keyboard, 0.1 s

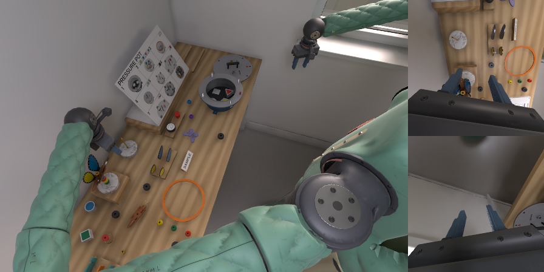R 447 894 924, 0 100 0, -98 0 -19, 47. L -382 799 425, 7 99 10, 81 0 -59, 60. Base. Camera 1073, -4 86 50, 100 4 0

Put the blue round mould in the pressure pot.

L> a19 r5 s19 i1
